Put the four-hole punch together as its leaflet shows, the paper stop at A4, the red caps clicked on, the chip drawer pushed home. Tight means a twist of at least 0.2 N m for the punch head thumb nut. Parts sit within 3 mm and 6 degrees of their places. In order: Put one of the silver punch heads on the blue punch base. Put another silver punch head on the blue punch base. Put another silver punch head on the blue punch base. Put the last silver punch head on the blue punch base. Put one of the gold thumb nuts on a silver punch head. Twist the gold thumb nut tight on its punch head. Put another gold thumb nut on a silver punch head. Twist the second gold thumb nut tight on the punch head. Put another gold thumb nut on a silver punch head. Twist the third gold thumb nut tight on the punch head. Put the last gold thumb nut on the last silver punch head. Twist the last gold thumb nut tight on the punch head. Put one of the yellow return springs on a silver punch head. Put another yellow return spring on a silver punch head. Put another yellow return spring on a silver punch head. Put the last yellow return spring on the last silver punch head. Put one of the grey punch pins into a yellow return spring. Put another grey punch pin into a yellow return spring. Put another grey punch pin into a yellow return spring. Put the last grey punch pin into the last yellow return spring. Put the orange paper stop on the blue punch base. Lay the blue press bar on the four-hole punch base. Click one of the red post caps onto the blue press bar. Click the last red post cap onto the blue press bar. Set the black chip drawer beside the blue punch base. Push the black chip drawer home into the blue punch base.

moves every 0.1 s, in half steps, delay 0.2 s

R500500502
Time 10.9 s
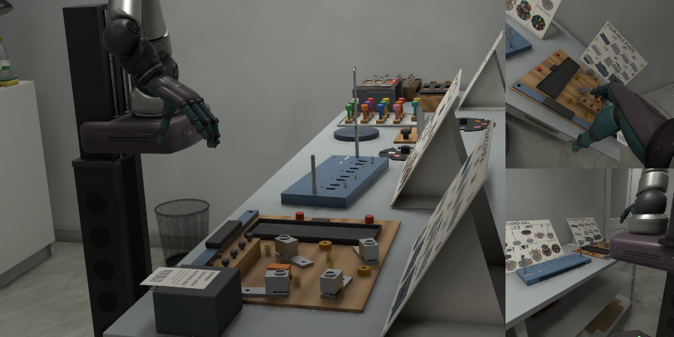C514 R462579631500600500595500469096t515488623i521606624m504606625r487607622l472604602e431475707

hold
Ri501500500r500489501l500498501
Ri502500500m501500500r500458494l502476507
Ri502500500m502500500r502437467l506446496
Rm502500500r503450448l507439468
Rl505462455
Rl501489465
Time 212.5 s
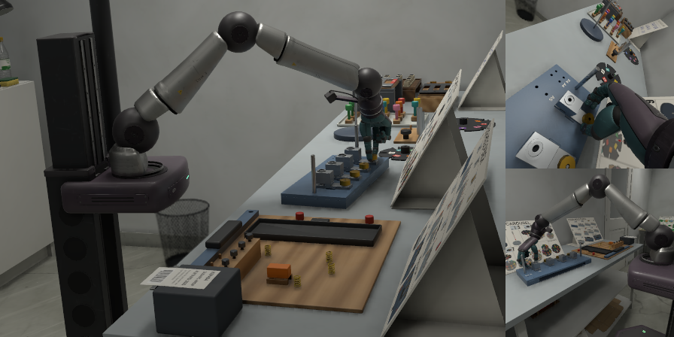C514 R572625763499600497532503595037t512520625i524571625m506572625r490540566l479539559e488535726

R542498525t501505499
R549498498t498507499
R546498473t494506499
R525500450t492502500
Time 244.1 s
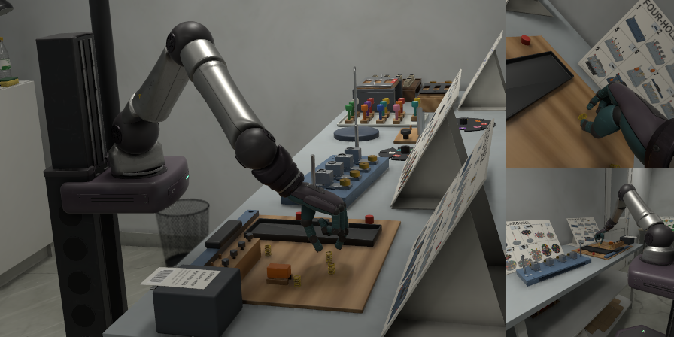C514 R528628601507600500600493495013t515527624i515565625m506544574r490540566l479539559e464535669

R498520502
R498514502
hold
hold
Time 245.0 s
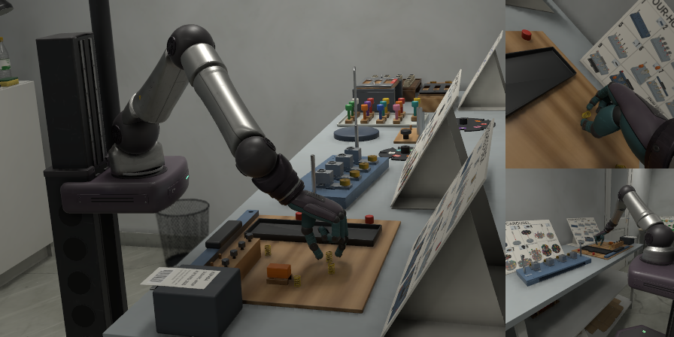C514 R528632601507600500600493495010t515530624i516564625m506544574r490540566l479539559e464537668

Ri500497500
Rt500503500i500496500
Rt500504500i500496500
Rt500502500i500498500
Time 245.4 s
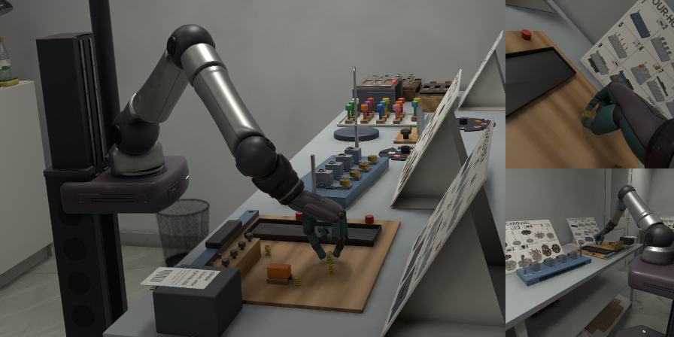C514 R528632601507600500600493495003t515534624i516561625m506544574r490540566l479539559e464537668

Rt500503499i500497499m500500499
Rt500507497i501493497m500500497r500500497l500500497
R500496502l501500497
R499480504t500509498i501492498m500500497r500500497
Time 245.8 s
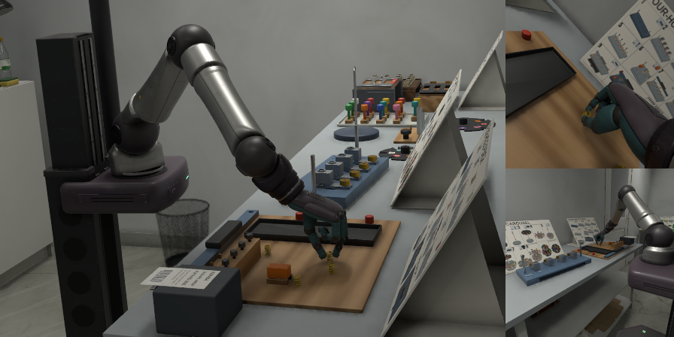C514 R528632601507600500600493495002t515535624i516559625m506544574r490540566l479539559e464537668

R499456504t501508498m500500497r500500497l501501498e504486519
R500424512500498500500m500500497l501501498e499470533
R503398527502496500500t501508497m500500497r500500497l500500498
R511390564500490500500t501509497i501492497m500500497r500500497l500500498
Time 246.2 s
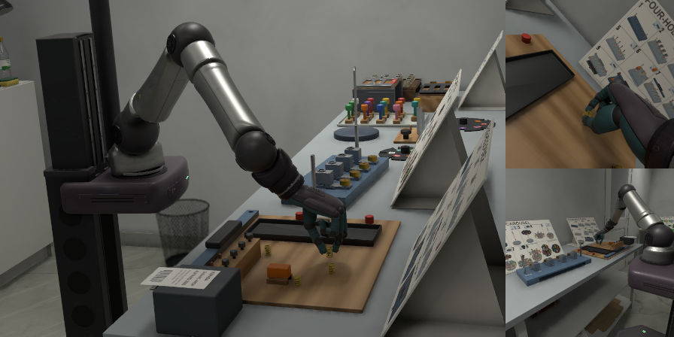C514 R528628601507600500600493494000t515536624i516558625m506544570r490540562l479540556e464536669

R516400599500484502500m500500497l500500498
R525432634500478500500i501491497m500500497r500501497l500501498
R528460653500476500500t501510497m500500497l500501498
R530484661502474500500i502490497m500500497
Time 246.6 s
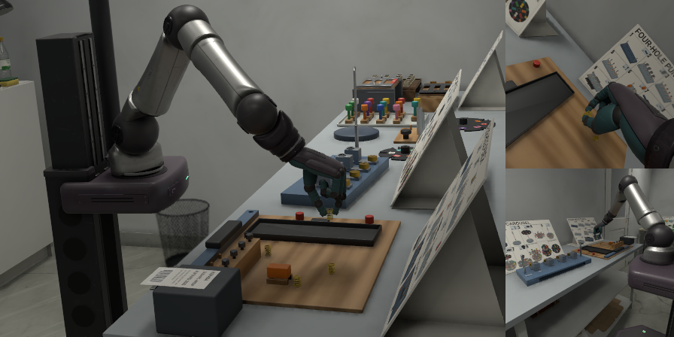C514 R530611612507600500600493501000t515536624i516558625m506544566r490540559l479540553e462527678

R529494665500474500500m500501498r499501499l500501499
R529498665500474500500
R529498665500474500500r499501499e484470566
R529498665502472500500e487474561
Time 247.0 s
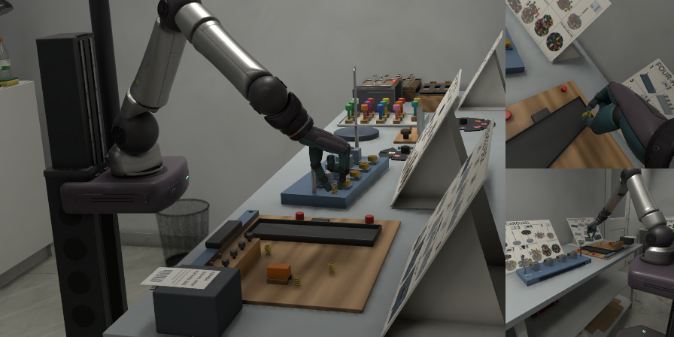C514 R535608638507600501599493515000t515536624i516558625m506545563r490541557l478541551e458518690

R530498663502472500500
R529498665500472500500
R530498663500474500500
R529498665500474500500
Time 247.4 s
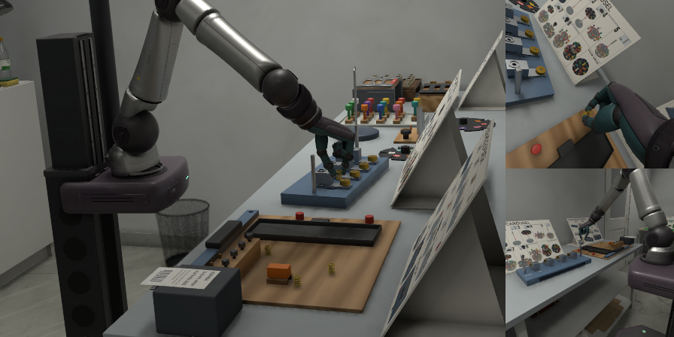C514 R541608666507600502595493530000t515536624i516558625m506545563r490542556l478542551e455513701

R530498663500474500500
R530500663500472500500t502510497r500501500
R530498663502472500500
R530498663500474500500
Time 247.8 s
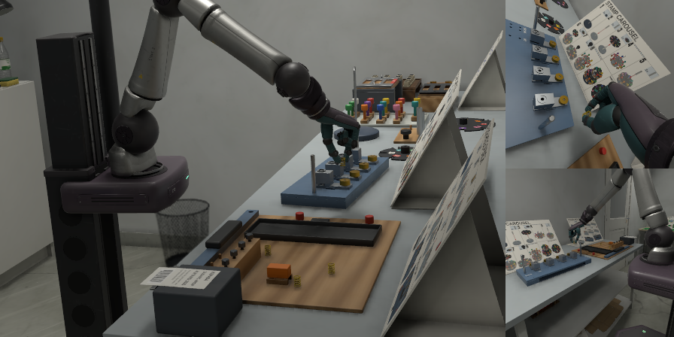C514 R546608693506600503589493544000t515536624i517558625m506545563r490542556l478542551e453511708

R532498664502474498500
R529498665500474498500e525508538
R530498663500474498500e530512541
R530498663500474500500
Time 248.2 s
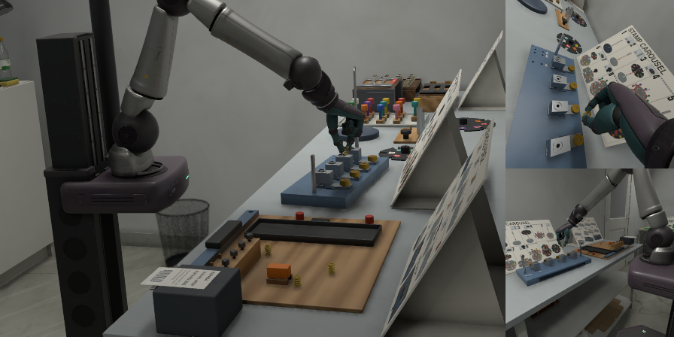C514 R551608721505600504581493558000t516536624i516558625m506545563r490543556l478542551e455511713

R530500661500474500500
R528504653502474500500
R524512640502476498500
R517522608502482498500
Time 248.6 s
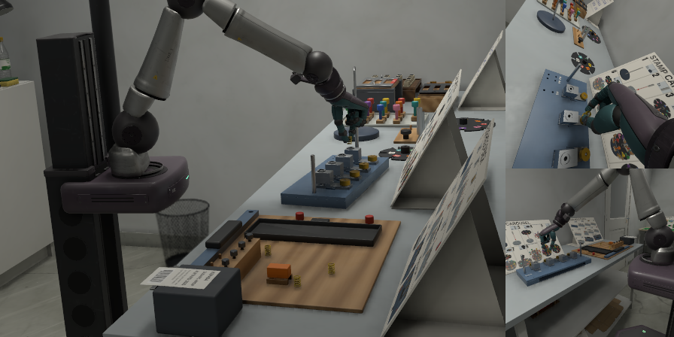C514 R557608748505600504572494569000t516536624i516558625m506545563r490543556l478542551e460513720

R512528572500488498500
R505526536
R501518515
R500510502
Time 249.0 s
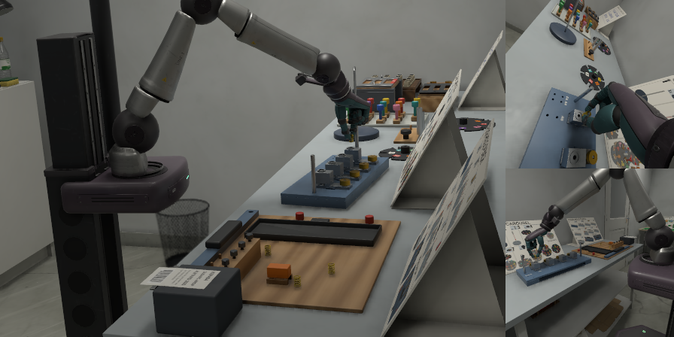C514 R560612766504600505564493576000t516536624i516558625m506545563r490543556l478542551e467517725

hold
R498502498
hold
hold
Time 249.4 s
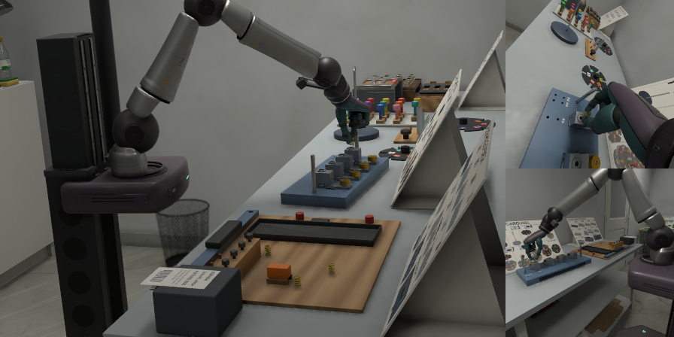C514 R560614767505600505564493577000t516536624i516558625m506545563r490543556l478542551e469518725

hold
hold
R497498495
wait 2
R496498497t503510497i501490496
hold
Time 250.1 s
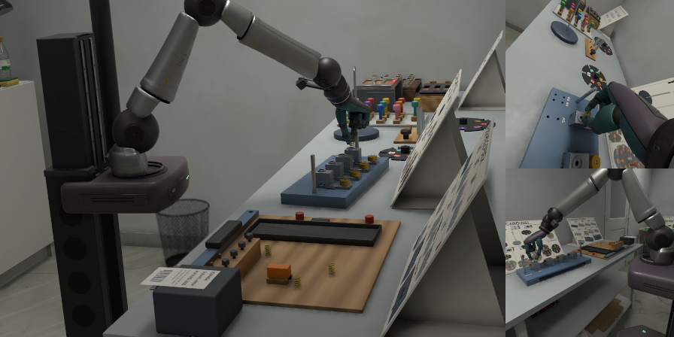C514 R560614766505600505564493577000t516536624i516558625m506545563r490543556l478542551e469518725

hold
R495498497505500495500
R491500496510500490500
hold
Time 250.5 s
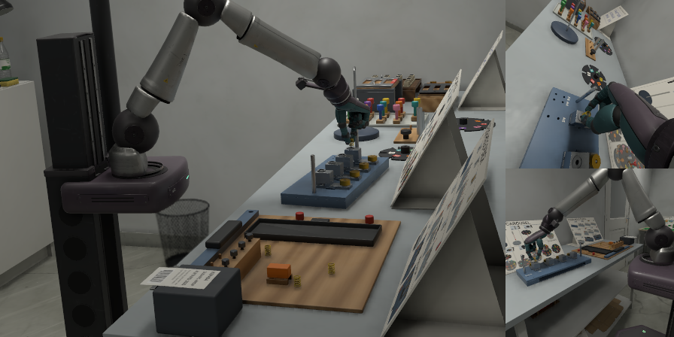C514 R560614766505600505564493577001t518536624i516558625m506545563r490543556l478542551e469518725

R493502496t499510497
R496502497502500498500
R498506500
R498506498
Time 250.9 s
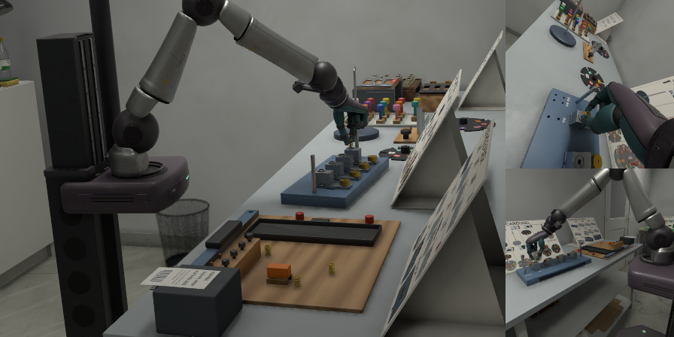C514 R559615766509599510563487576001t518536624i516558625m506545563r490543556l478542551e469517721

R498506500
R498506498
hold
R498502498
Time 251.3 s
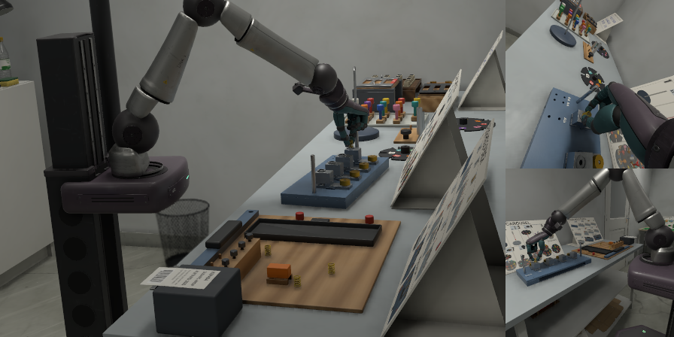C514 R559616766509599510563487576001t516536624i516558625m506545563r490543556l478542551e469518721

hold
hold
R498490500
R498482500
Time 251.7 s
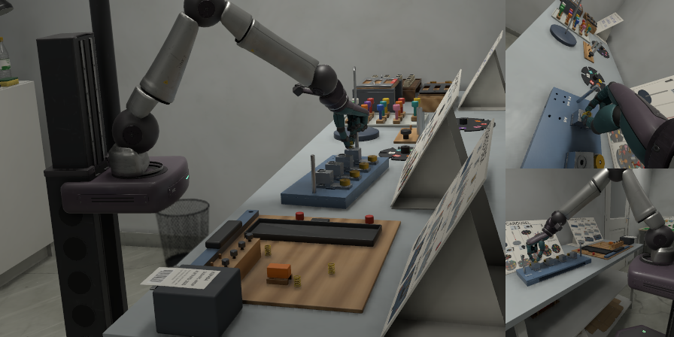C514 R559616766509599510563487576001t516536624i516558625m506545563r490543556l478542551e470518721

hold
hold
hold
hold
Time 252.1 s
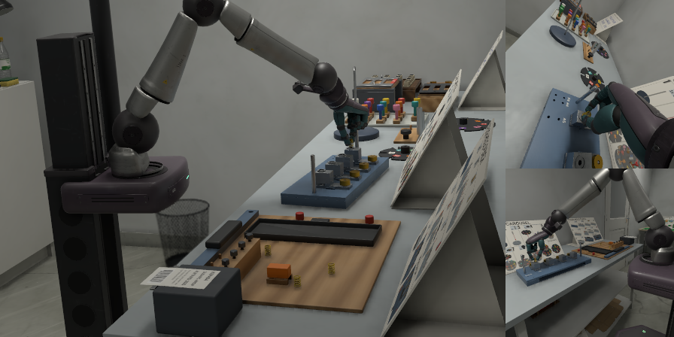C514 R559615766509599510563487576001t516536624i516558625m506545563r490543556l478542551e469518721

R496500497
hold
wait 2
R500498500498500502500
R500498500496500501500
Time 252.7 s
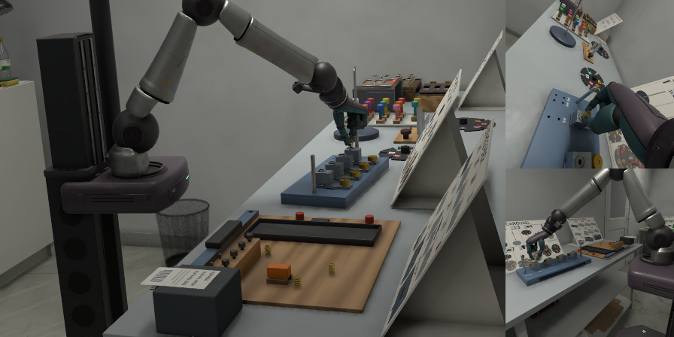C514 R559615766509599510563487576001t516536624i516558625m506545563r490543556l478542551e469517721

R500498502
R498502500
R498502500
R498506498
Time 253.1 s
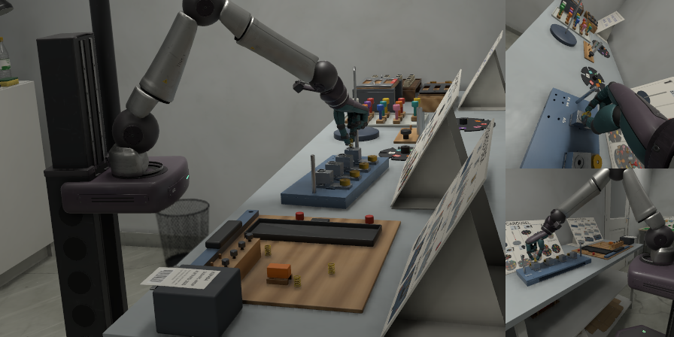C514 R559615766508599508564488576001t516536624i516558625m506545563r490543556l478542551e469518722

R498506500
R498506498
R498506500
R498506498
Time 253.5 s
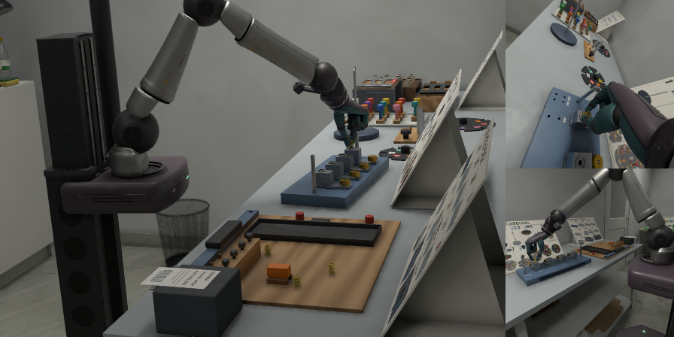C514 R560616766508599508563488576001t516536624i516558625m506545563r490543556l478542551e469518722

hold
hold
hold
R498492498t499511496
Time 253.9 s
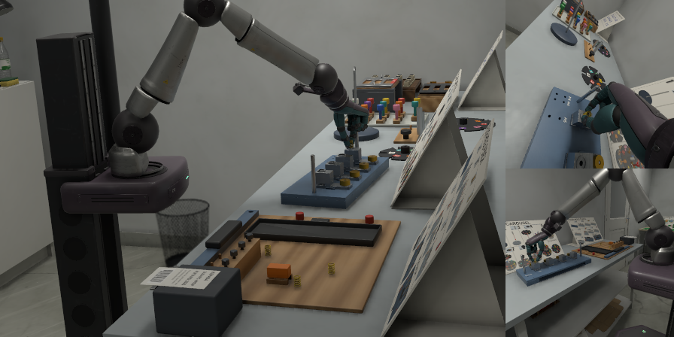C514 R559616766508599508563488576001t516536624i516557625m506545563r490543556l478542551e470518722

R498484498e491494513
R498484498e492494511
hold
hold
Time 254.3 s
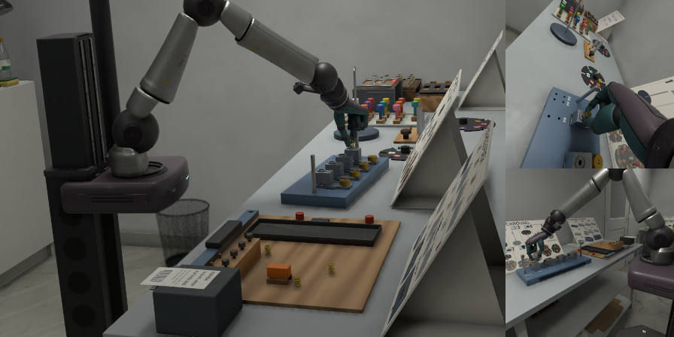C514 R560615766508599508564488576000t515536624i516558625m506545563r490543556l478542551e469518722

R498498498
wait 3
R498500500505500505500
R498500500508500510500t502510497
R498502500508500510500
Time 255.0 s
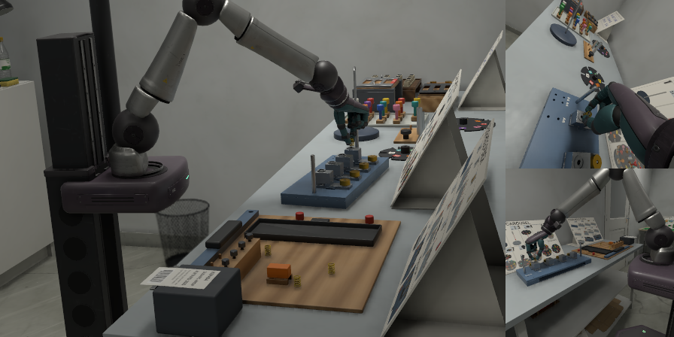C514 R560615766508599508564488576000t515536624i516558625m506545563r490543556l478542551e469517723

R498504500
R498506500
R498506500
R498506498
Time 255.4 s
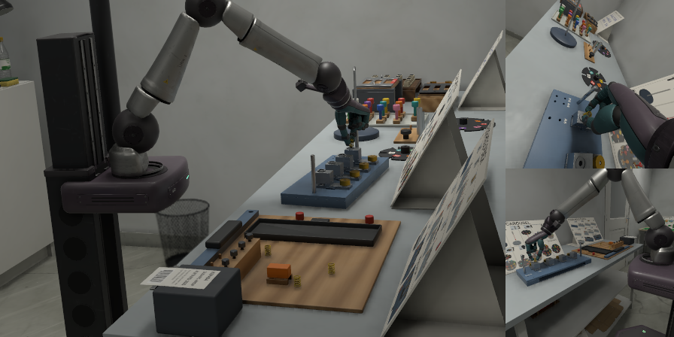C514 R560615766504599512564489576000t515536624i516558625m506545563r490543556l478542551e470519723

R496506497
R496506497
R498506498
R498506498
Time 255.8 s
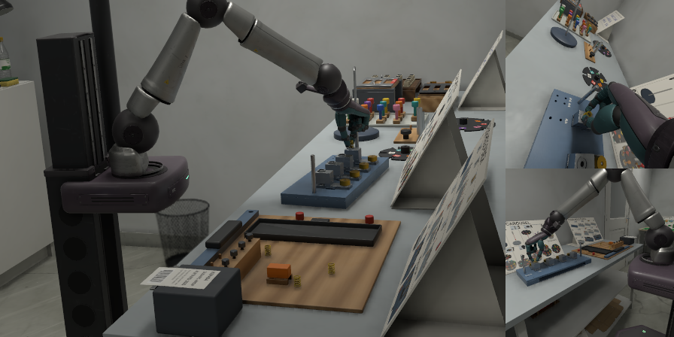C514 R559616767504599512564488576000t515536624i516558625m506545563r490543556l478542551e471519722

hold
hold
R498494498
R498486498
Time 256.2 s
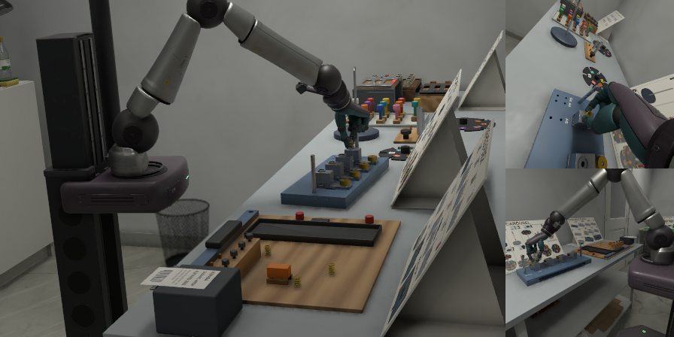C514 R559617767504599512564488576000t516536624i516557625m506545563r490543556l478542551e471519722

R498486498
hold
hold
R498498500
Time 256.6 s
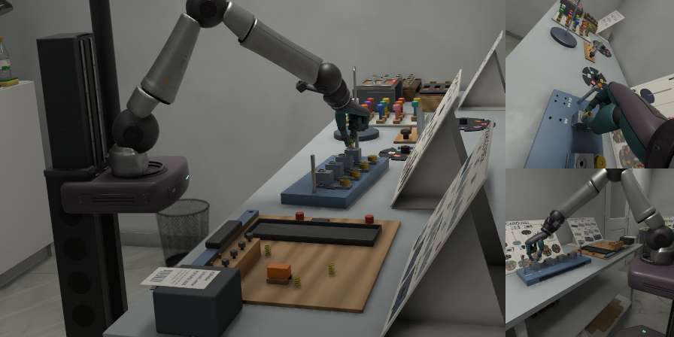C514 R560616766503599512564489576000t515536624i516557625m506545563r490543556l478542551e471519722

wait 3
R498500498502500502500
R498500498501500504500
R500500498
R500500500500500502500
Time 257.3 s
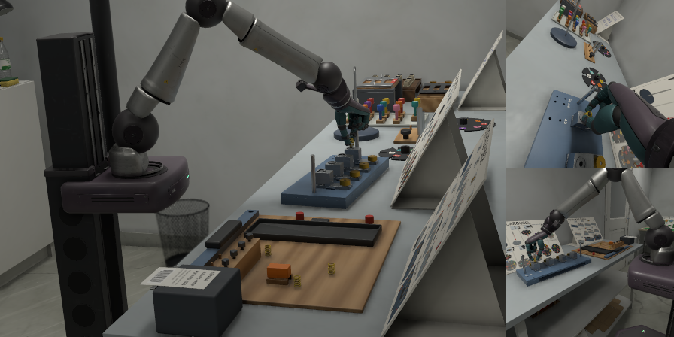C514 R559615767503599512564489576000t515536624i516557625m506545563r490543556l478542551e471519723

R498502500
R496506499
R496508499
R498508500
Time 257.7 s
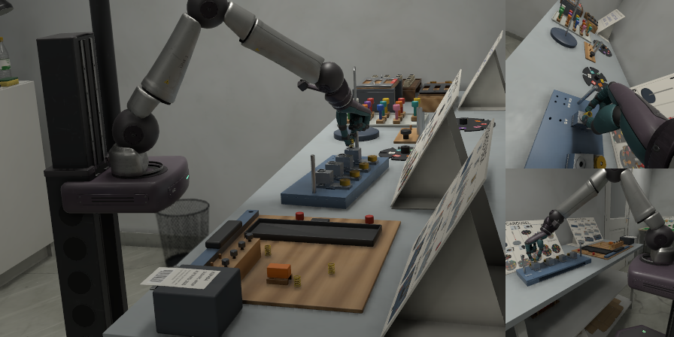C514 R560616767501599512564490576000t515536624i516557625m506545563r490543556l478542551e471519723

R498506498
R498506498
hold
hold
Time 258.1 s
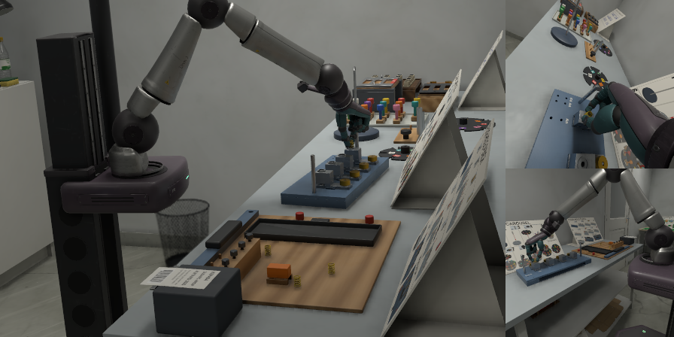C514 R560617767501599512564490576000t515536624i516557625m506545563r490543556l478542551e472519723

R498494498
R498486498
hold
Rt502511497i501492498
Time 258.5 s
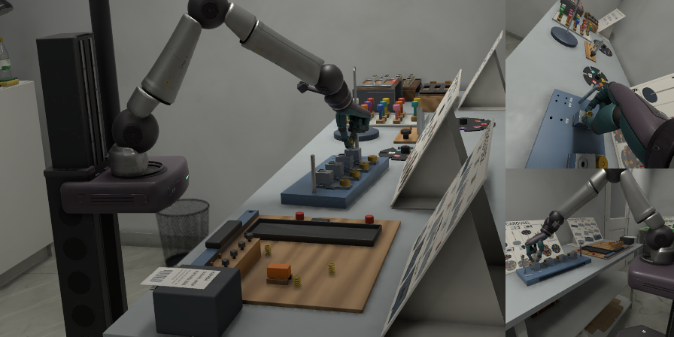C514 R560617767501599512564490576000t515536624i516557624m506545563r490543556l478542551e472520723

R498496500
hold
R498500500t501509497i502490496
hold
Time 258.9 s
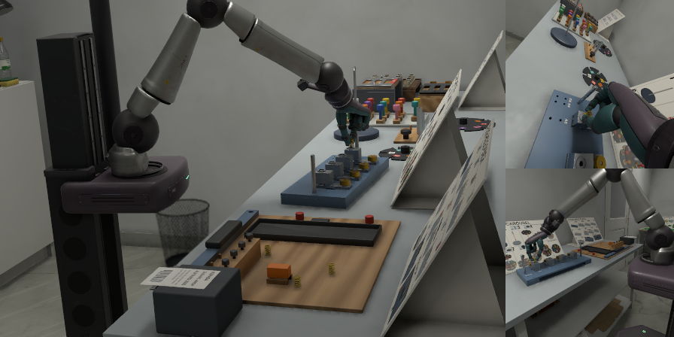C514 R560615766501599512564490576000t516537624i516559625m506545563r490543556l478542551e471519723

hold
hold
Rt499504499i500497499
Rt499505499i500495499
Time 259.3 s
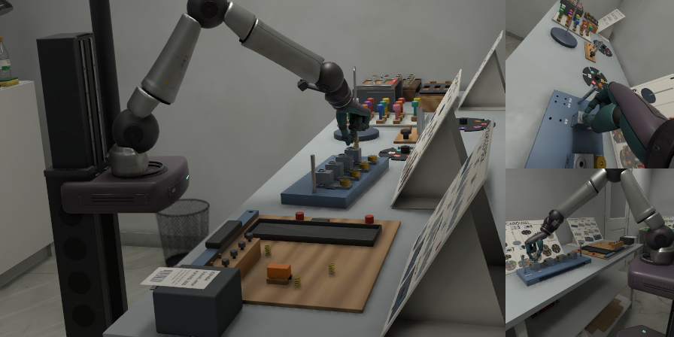C514 R560616767501599512564490576000t517541622i517553623m506545563r490543556l478542551e471519723

Rt499499502i499503503m500498511r500498510l501497509
Rt499500502i499502502
Rt499501501i500499501
Rt500501500i501496500r500500502
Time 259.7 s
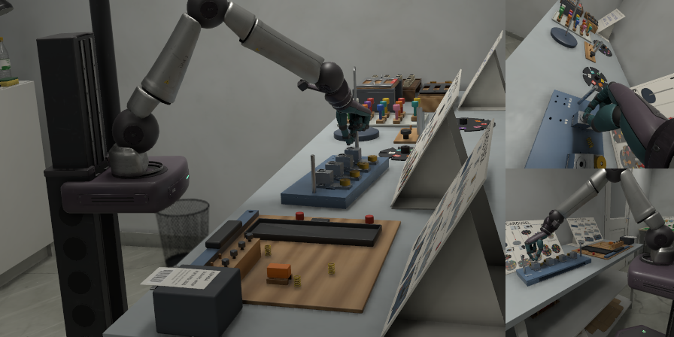C514 R560616767501599512564490576000t516541623i516554624m506544565r490542558l478541553e471519723

Rt500505498i501494498m500501500l500501499
R498492498t501510496i502489496m500500497r500500497l500500498
R498476498t501511496i502490496l501500497
R498472498t500505499i500496499m500500497r500500497l501500497
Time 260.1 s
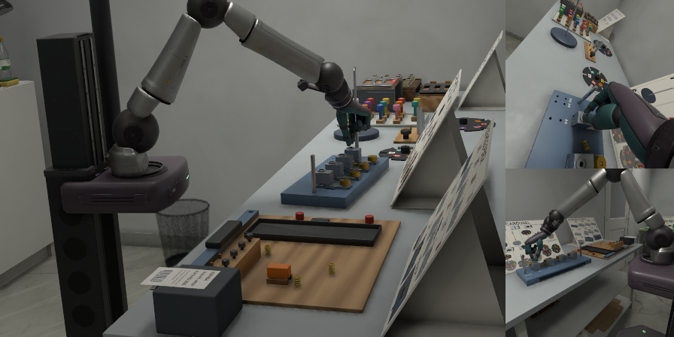C514 R560616767501599512564490576000t515541624i517553626m506543574r490541566l479539560e471519723

Rt500504499i500496499m500500497r500500497
R496490497i500496499m500500497l500501498
Rt501504499m500500498r500501498
Rl500501499
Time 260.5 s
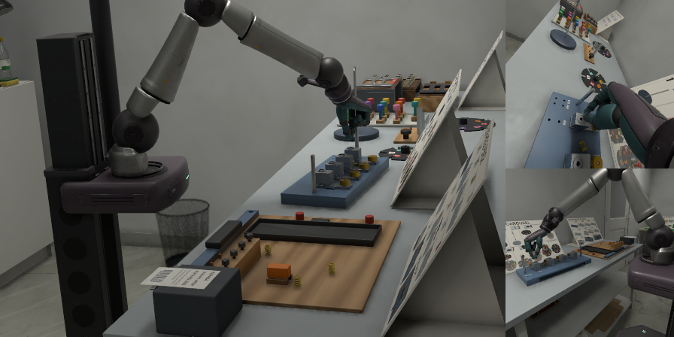C514 R560612767501599512564490576000t515542624i516553626m506543570r490540562l479539556e470518723

R498496500
R498482498t501504498
R499466496
R500452488
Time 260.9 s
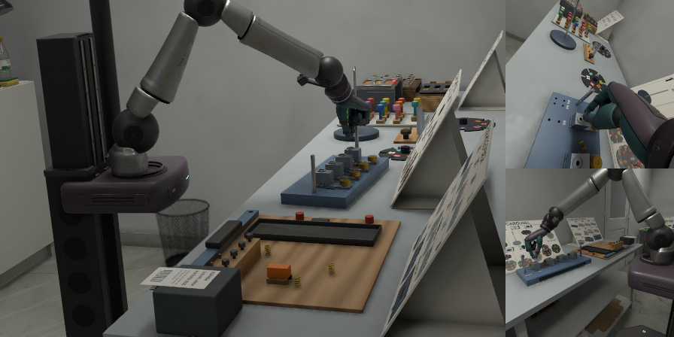C514 R560612767501599512564490576000t515542624i516553626m506543568r490541560l479540555e470518723

R500448480i501497499
R502460482t500504499
hold
hold
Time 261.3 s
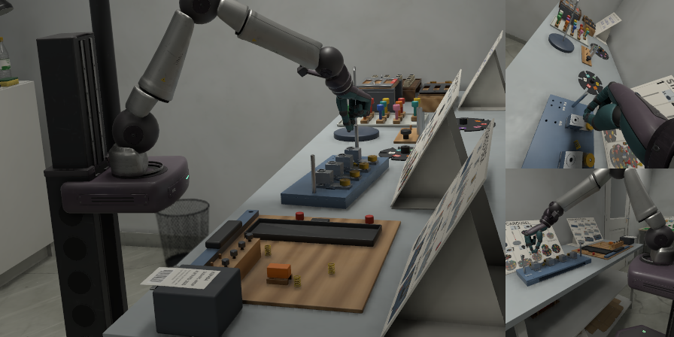C514 R560605765502599512564490576000t515542624i517553626m506543568r490541560l479540555e467516723

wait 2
Rt500502499i500499500
Rt500489502i499514503m500500501
Rt500474503i498530502m500500503r500500502l500500501
Rt501460502i499543499m500500505l500500502
Rt501459498i500539495m500500505r500501503
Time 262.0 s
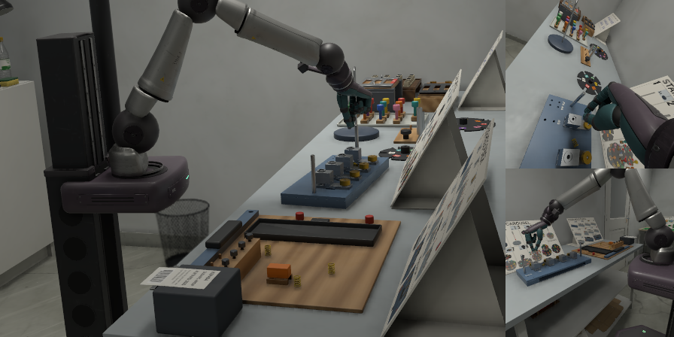C514 R560603764501599512564490576000t515540624i517557627m506543568r490541560l479540555e466516723

Rt500470496m500500502r500500502l500500502
Rt500483496m500500502r500500502
Ri500503499l500500502
Rr500500502
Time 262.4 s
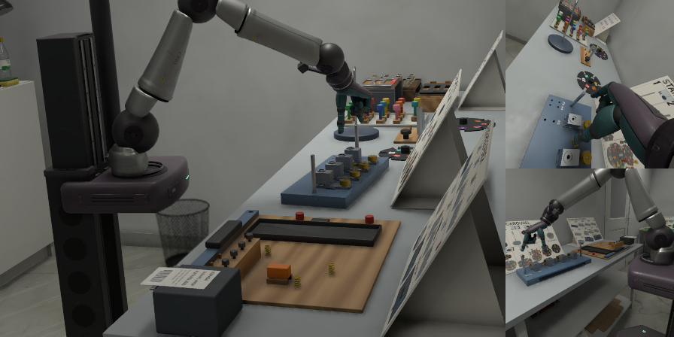C514 R560603764501599512564490576064t515494625i516603625m506543573r490542563l478540557e466516723

R497500495498504500500t500511501i499488502r500499502l501499502
R497504493494514499500
R498510489486528497500t500513501i500488501
R499518484476544495500t500510496i500489492
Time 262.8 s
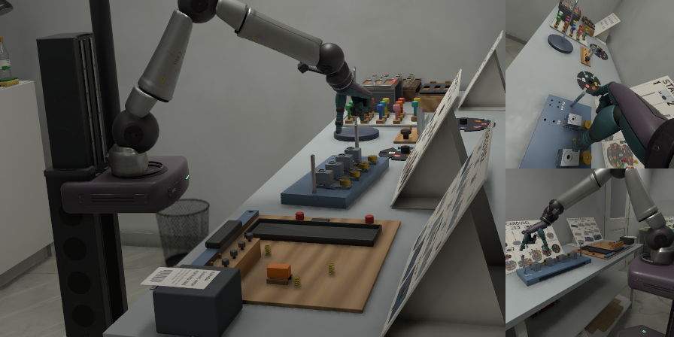C514 R560603764501599512565490576068t515490624i515603625m506543575r490541566l478540559e466516723

R500526480469558494500t500511490i500489489
R503528476465566493500t501513483i501489483
R503530474463572492500t501510486i502490489e466510628
R505530475461574492500t501511492i502490494e472528647
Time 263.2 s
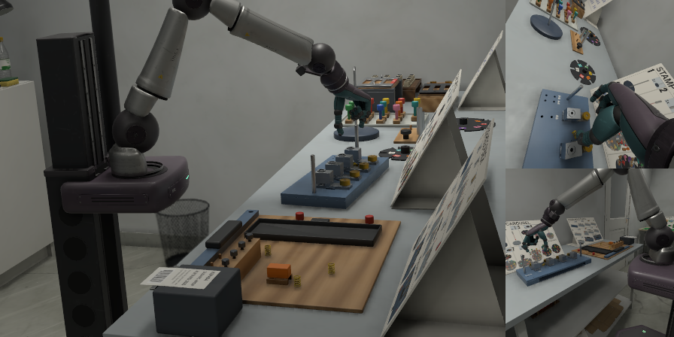C514 R560607761504600500579497561041t515507621i515584619m506543575r490541566l479539560e462514730

R505530475459574492500t501510497i501490499e478552665
R509528475459572490500t500505499i500495500
R509526475461570490500t500507500i500495500
R506522479467558491500t499500499i500497498m500500499r500500499l500500499
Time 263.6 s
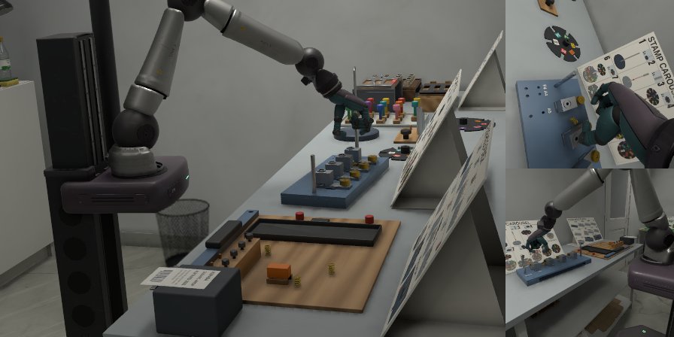C514 R561612756502597478597503524021t517521607i517571608m506543575r490541566l479539560e457517751

R503518484473546492500t500498500i500498500r500499500l500500499
R500514488483528494500t501501500i500499500l500499500
R499512494t501503500l500500501
R499508496t500502499i500497499
